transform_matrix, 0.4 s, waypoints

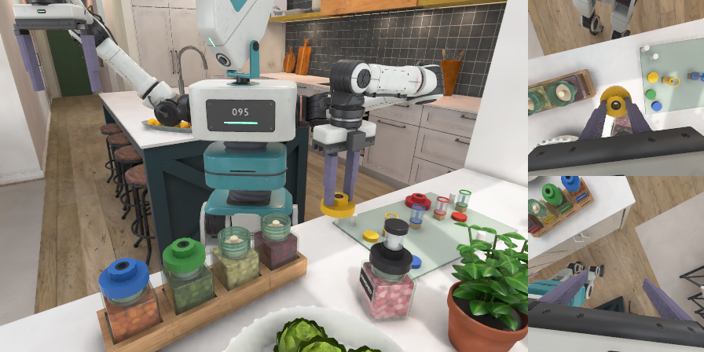R 343 -376 408, 0 0 -100, 0 -100 0, 128. L 423 256 179, -1 0 -100, -52 86 1, 42. Base. Camera 1068 134 500, -92 -6 -39, -7 100 0
right matrix: 1.000 0.001 0.000 0.343 0.001 -1.000 -0.001 -0.376 0.000 0.001 -1.000 0.408; gripper: 0.128
left matrix: -0.856 -0.517 -0.006 0.423 -0.517 0.856 0.004 0.256 0.002 0.007 -1.000 0.179; gripper: 0.042
base: 0.000 0.000 0.000

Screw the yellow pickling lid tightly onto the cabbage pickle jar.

right matrix: 1.000 0.001 -0.001 0.343 0.001 -1.000 0.000 -0.376 -0.001 0.000 -1.000 0.408
left matrix: -0.718 -0.696 0.000 0.458 -0.696 0.718 -0.006 0.117 0.004 -0.005 -1.000 0.212; gripper: 0.032
